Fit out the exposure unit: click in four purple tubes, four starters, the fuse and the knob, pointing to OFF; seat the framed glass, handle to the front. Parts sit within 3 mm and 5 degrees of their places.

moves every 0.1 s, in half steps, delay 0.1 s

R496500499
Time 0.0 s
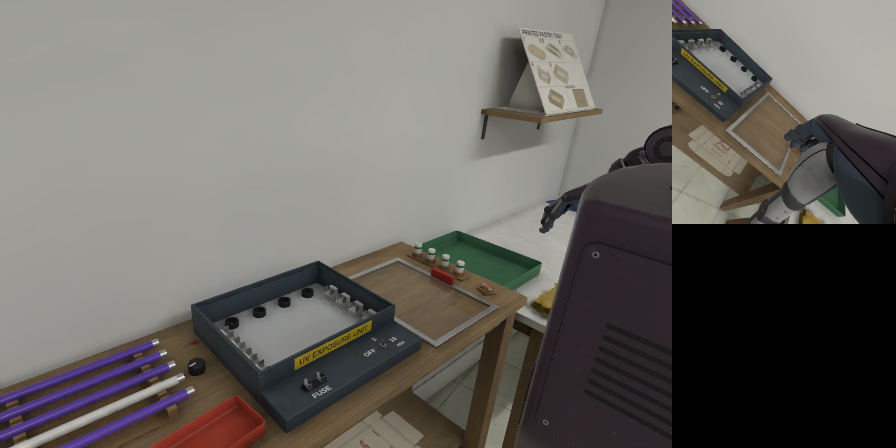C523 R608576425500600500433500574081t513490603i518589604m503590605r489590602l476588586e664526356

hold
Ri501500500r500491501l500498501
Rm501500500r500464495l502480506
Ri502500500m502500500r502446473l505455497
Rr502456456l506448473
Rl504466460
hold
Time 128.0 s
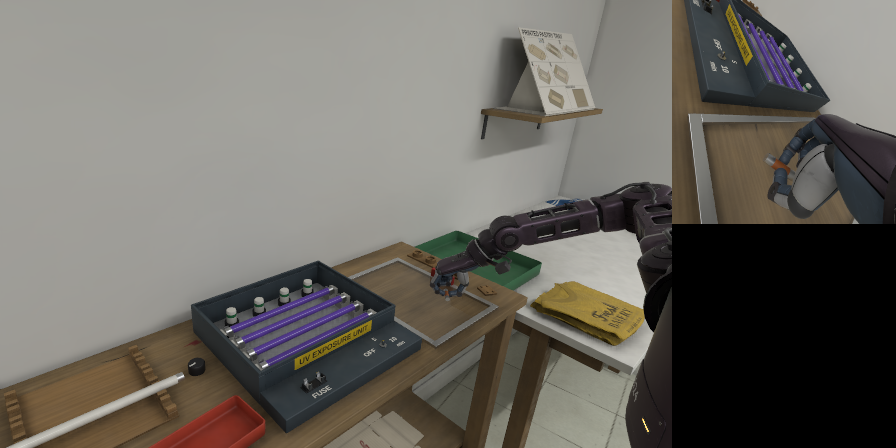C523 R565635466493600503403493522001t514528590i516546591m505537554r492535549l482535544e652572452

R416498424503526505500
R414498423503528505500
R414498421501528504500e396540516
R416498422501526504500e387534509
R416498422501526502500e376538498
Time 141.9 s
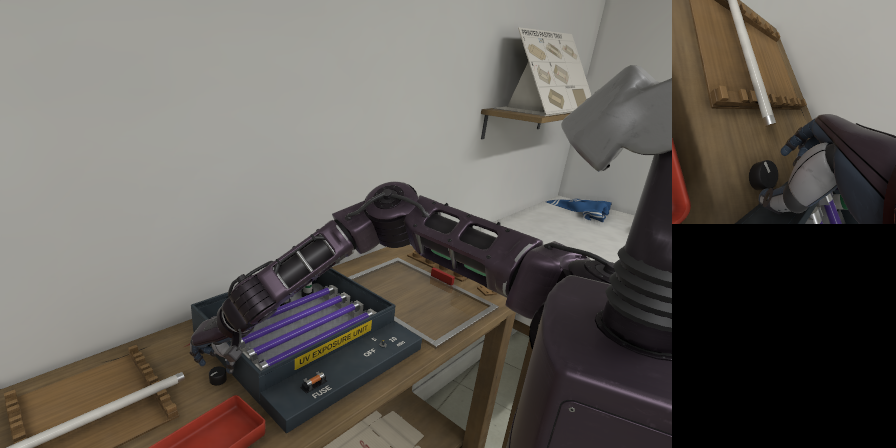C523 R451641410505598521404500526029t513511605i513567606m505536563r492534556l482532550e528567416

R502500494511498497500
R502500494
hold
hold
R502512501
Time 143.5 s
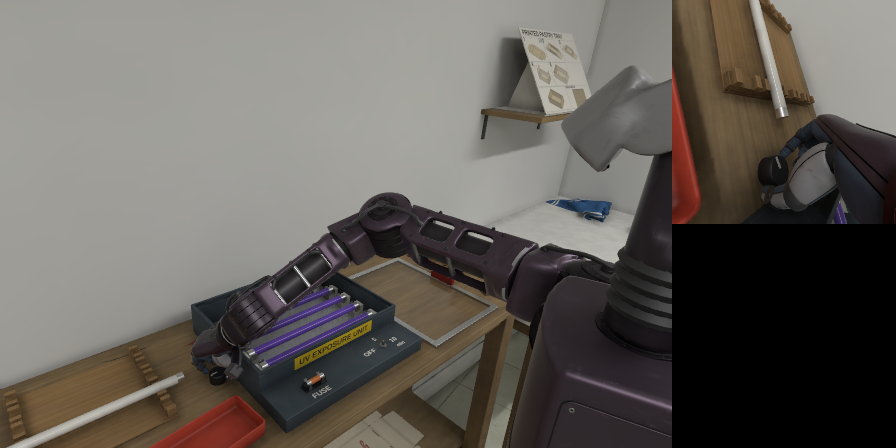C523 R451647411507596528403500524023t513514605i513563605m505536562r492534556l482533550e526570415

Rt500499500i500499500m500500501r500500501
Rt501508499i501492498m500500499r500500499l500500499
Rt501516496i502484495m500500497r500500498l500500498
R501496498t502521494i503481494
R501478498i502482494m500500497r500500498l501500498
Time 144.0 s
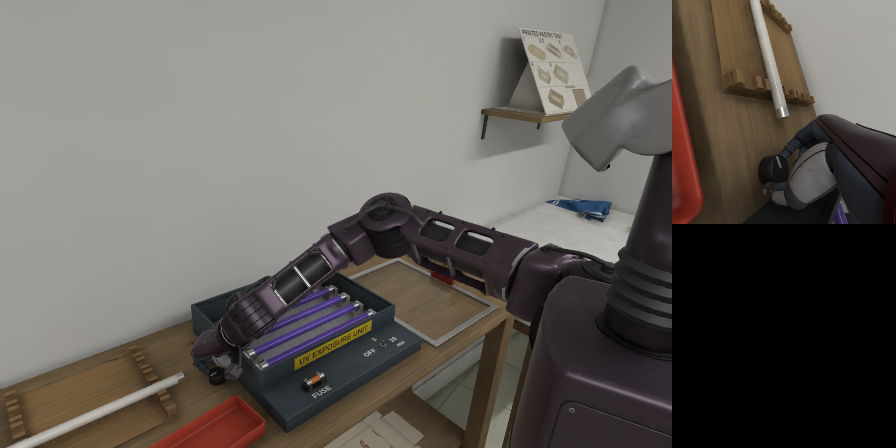C523 R451647411507596528403500524017t513518604i513558605m505536561r492534554l482533549e526571415

R501454498t502521494i502480494m500500497r500500498l501500498
R504428499r500500498
R510408501t502520494m500500497r500500498l500500498
R532406505r500500498l500500498
R559416513500502500500e555438532
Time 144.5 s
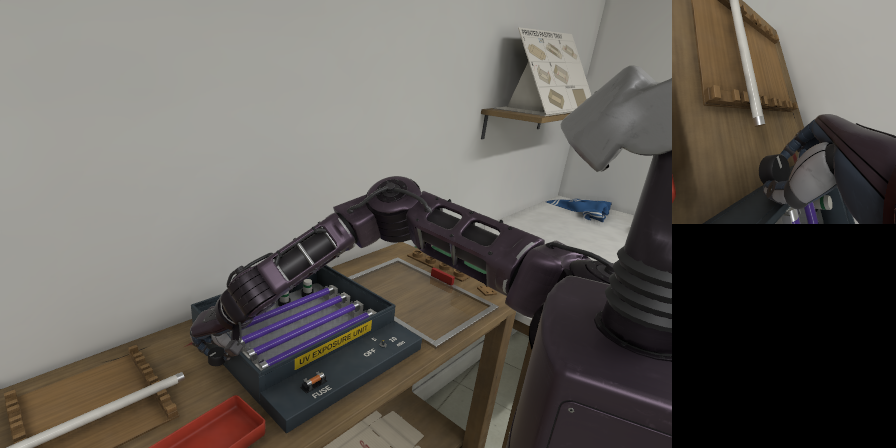C523 R452633411507596528403500524015t513519604i512557605m505536556r492534551l483533546e529562417

R584444520500506500500m500501498r500500498l500500498
R599470524501508498500
R607490526501508498500
R609498527501508498500t501520494m500501499r499501499l500501499
R611502528500506500500e602520544
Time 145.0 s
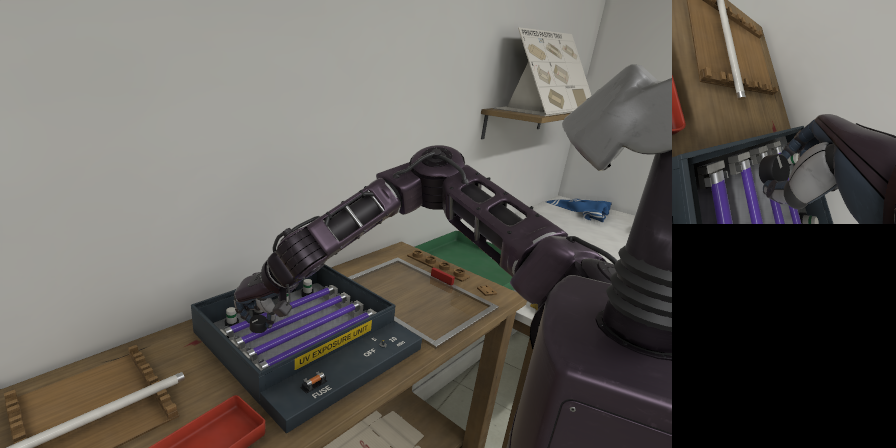C523 R473620417508596528404499528016t513519604i512558605m505537553r492533549l482533544e548552428

R611502528500506500500e609526540
R611500528501506498500
R611500528501508498500r500501499l500501500
R611500528499508498500
R609502527499506498500
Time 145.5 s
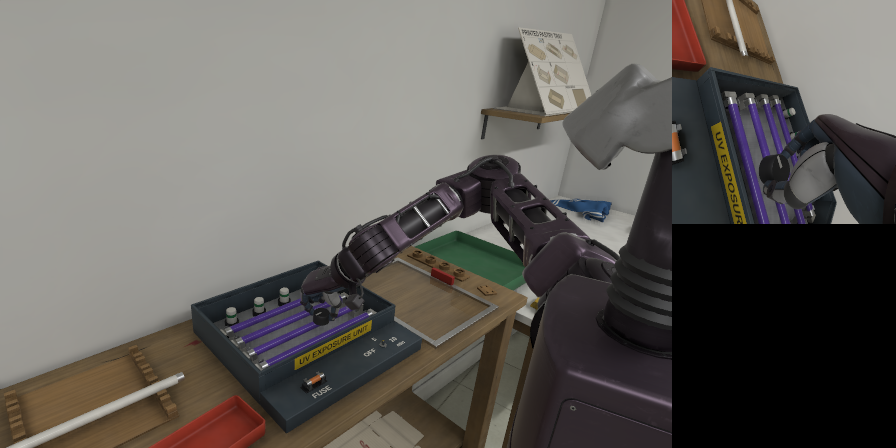C523 R502620425509596528406499533016t513519604i512558605m505538553r491534548l482535543e577558437

R603510525501506498500
R595520523501508498500
R574538519
R551554512
R526556505
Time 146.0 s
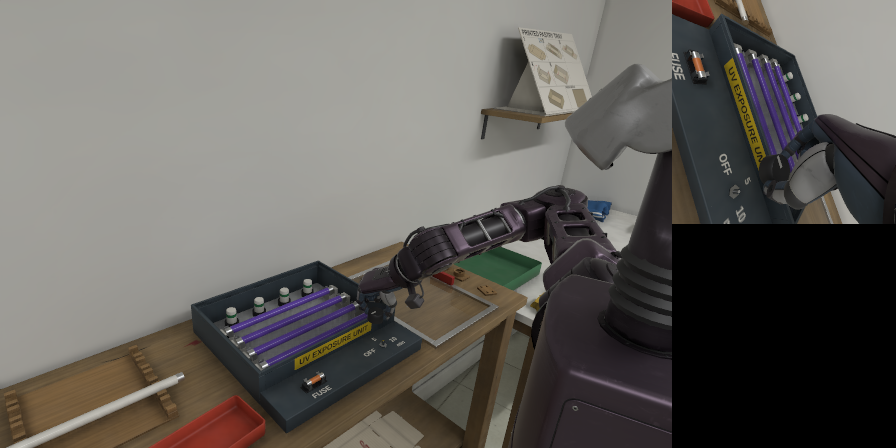C523 R527625431511596527408500539016t513519604i512558605m505538553r491535547l482535543e606571434

R510544501
R500524500
hold
R499500498
hold
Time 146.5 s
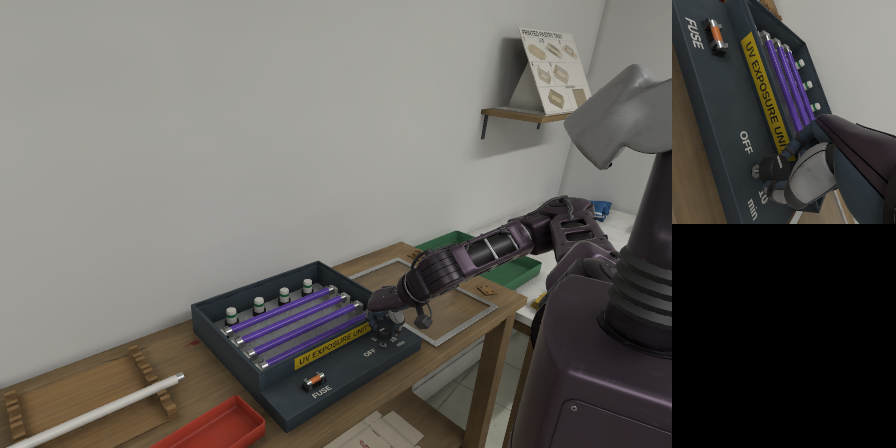C523 R531634432511596527408500539016t513519604i512558605m505538553r491535547l482535543e609573433

R499500498
R498508499499502496500t500520494r500501499
R496514499498504491500
R496516499
R496514499499500496500
R499514498
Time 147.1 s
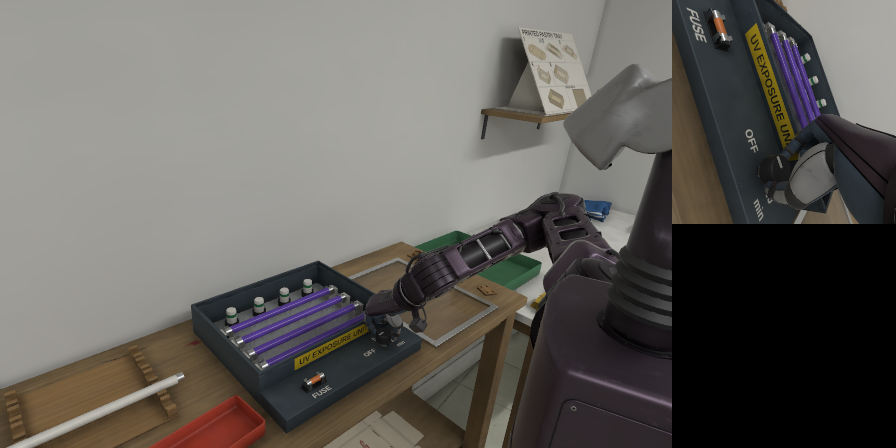C523 R531637432516595525409504540016t512520604i512558605m505538553r491536547l482535543e606572435

R501516498500500500500
hold
hold
hold
R498502499500506500500
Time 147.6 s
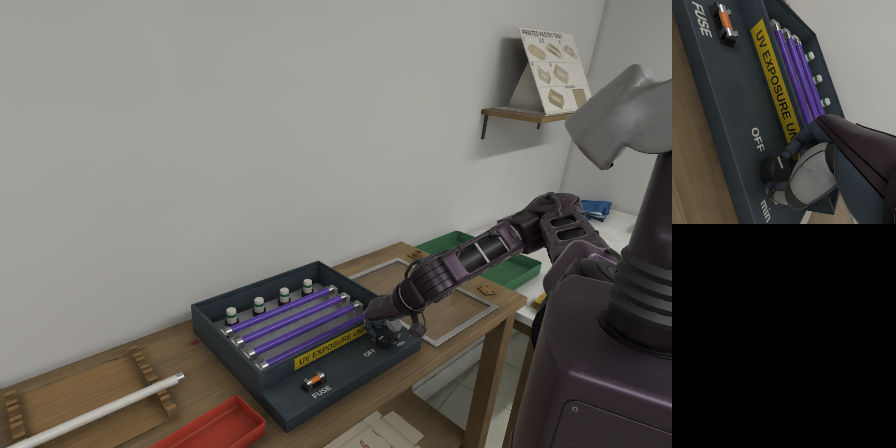C523 R531639432516595525409505540016t511519604i512557605m505538553r492536547l482535543e604572435

R498502499500510500500
R498502499500508500500
hold
hold
Rt503515497i503485496
Rt501505499i501495499
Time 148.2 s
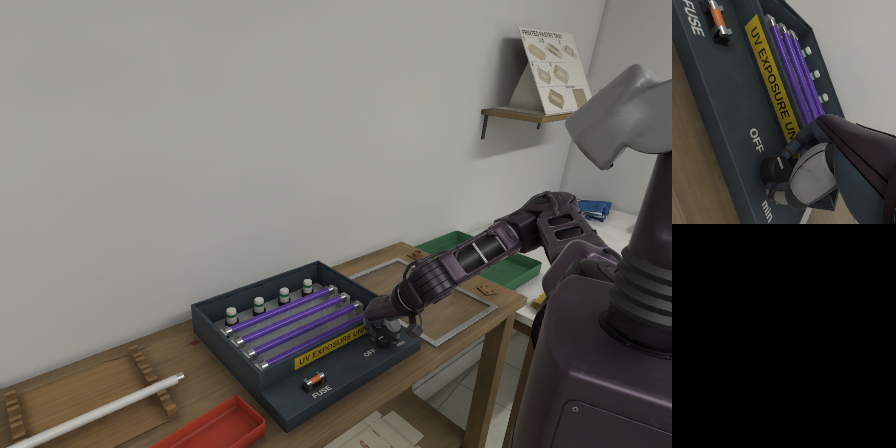C523 R530639432517595525411504545017t511519604i513557605m505538553r492536547l482535543e603572435

R500502500t500499500i500501500
Rt499497500i499503500
Rt500496500i500505500
Rt501495500i500507500m500499504r500499503l501498502
Rt501497500i500505500m500498506l500499502
R499498498t501499500m500498506r500498506l500498504
R499496498t501500500m500500505r500499503
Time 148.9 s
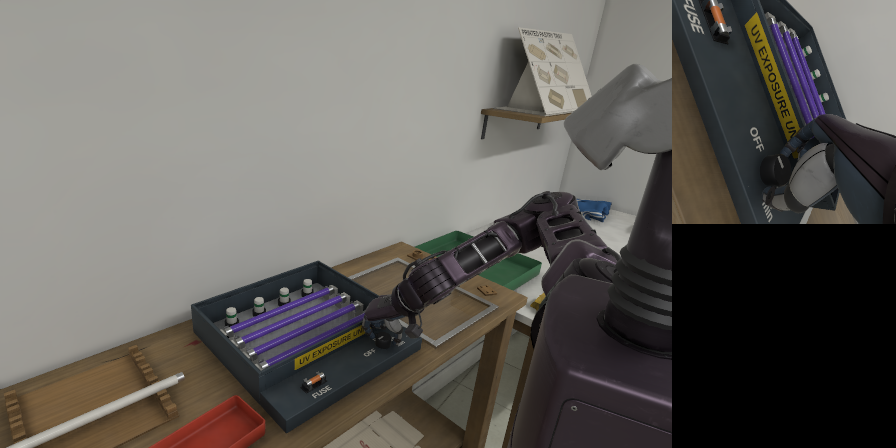C523 R531639432517595524411505545025t511513604i512565605m505537556r492535549l482534544e603572435

R499486498498500501500m500500504l500500502
R501476498495500505500r500500502l501500501
R504472499487500509500l501500501
R509476496482500513500l500500501
R521484493481500515500r500500502l500500501
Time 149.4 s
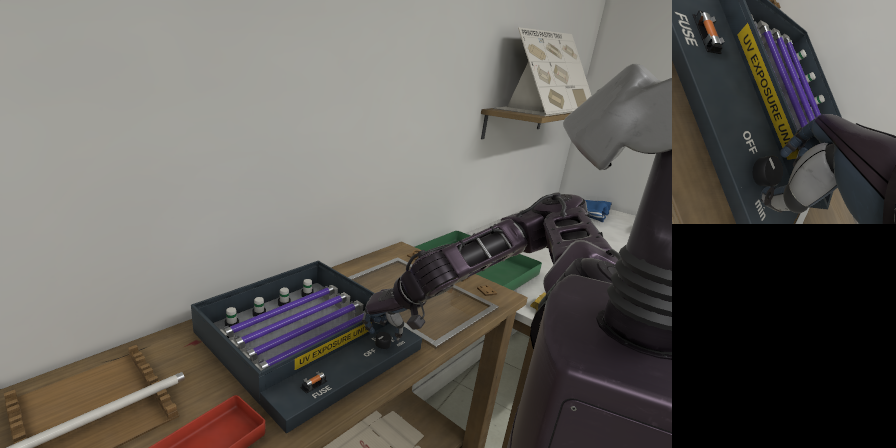C523 R531635432514597520410504544025t512513604i512565605m505536562r492534553l482533548e608573434

R530494490481500515500l500500501e568522467
R528502489479502515500l500500501
R521508493480502513500r500500501
R509512496
R501518498l501500501
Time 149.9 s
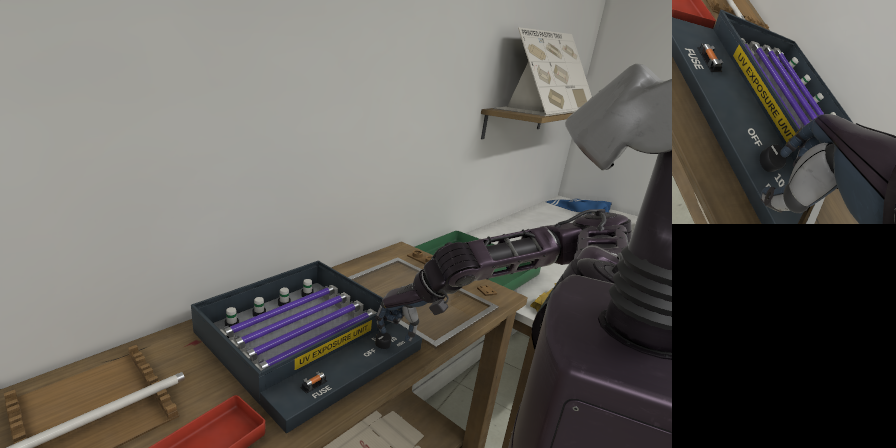C523 R537635430500600501411500545025t512513604i512565605m505536562r492534555l482533549e624578426

R499520498
R499526498
R501530498497500497500i501501501
R500534500
hold
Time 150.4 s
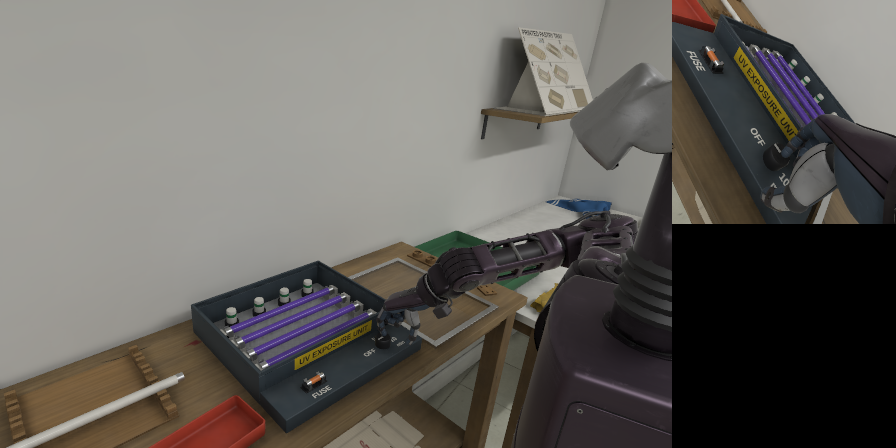C523 R536636430497600501411496544025t512513604i512564604m505536562r492534556l482533550e624578426

Ri502502502
hold
hold
R502518499t500495500i503510502
R502506499i503511502
